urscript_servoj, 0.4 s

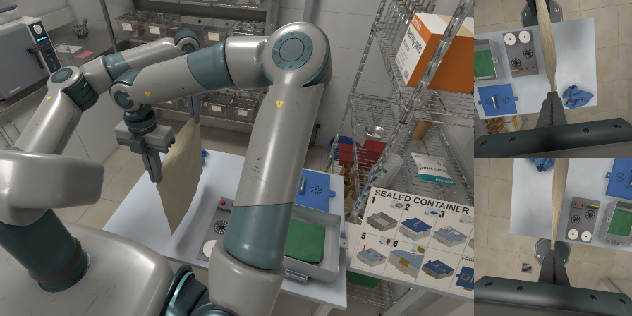R joints 137 8 -102 116 -48 70 93, 376 53 378, 0 0 -100, 1 -100 0, 2. L joints 106 16 -84 73 101 -103 61, 675 60 370, 1 -1 -100, -2 100 -1, 2. Torso joints 764. Base. Camera -52 -285 912, 71 19 -68, 27 -96 2
servoj([2.3857, 0.1467, -1.7867, 2.0201, -0.8334, 1.2160, 1.6313]) # right
rq_move(251) # right
servoj([1.8429, 0.2784, -1.4709, 1.2824, 1.7699, -1.7983, 1.0569]) # left
rq_move(251) # left
set_torso([0.764])
set_base([0.000, 0.000, 0.0000])

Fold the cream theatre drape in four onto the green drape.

servoj([2.3384, 0.1517, -1.8214, 2.0932, -0.9266, 1.0828, 1.6835]) # right
rq_move(249) # right
servoj([1.8145, 0.2613, -1.5118, 1.2895, 1.7271, -1.8080, 1.0524]) # left
rq_move(249) # left
set_base([0.000, 0.000, -0.0001])
